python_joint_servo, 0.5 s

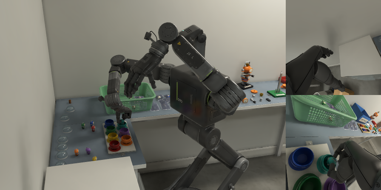R joints 98 62 -115 118 -79 102 32, 278 -332 53, 0 0 -100, -91 -41 0, 8, tips 18 30 106, 18 62 108, 6 44 66, -10 41 59, -21 41 53. L joints 129 36 -73 81 86 -105 44, 484 198 516, 0 0 -100, -100 0 0, 96, tips 15 12 123, 21 -106 124, 4 -106 125, -13 -107 122, -28 -104 102. Torso joints 272. Base. Camera 1013 1034 952, -49 -76 -42, -84 54 0
right.servo_j([1.702, 1.079, -2.013, 2.063, -1.381, 1.773, 0.551])
right.gripper.move(0.008)
right.move_thumb(0.018, 0.030, 0.106)
right.move_index(0.018, 0.062, 0.108)
right.move_middle(0.006, 0.044, 0.066)
right.move_ring(-0.010, 0.041, 0.059)
right.move_little(-0.021, 0.041, 0.053)
left.servo_j([2.244, 0.637, -1.276, 1.418, 1.505, -1.840, 0.771])
left.gripper.move(0.096)
left.move_thumb(0.015, 0.012, 0.123)
left.move_index(0.021, -0.106, 0.124)
left.move_middle(0.004, -0.106, 0.125)
left.move_ring(-0.013, -0.107, 0.122)
left.move_little(-0.028, -0.104, 0.102)
torso.move(0.272)
base.move(0.000, 0.000, 0.000)

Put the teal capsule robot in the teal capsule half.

right.servo_j([1.674, 1.070, -2.021, 2.050, -1.404, 1.747, 0.548])
right.gripper.move(0.004)
right.move_thumb(0.017, 0.032, 0.105)
right.move_index(0.019, 0.058, 0.107)
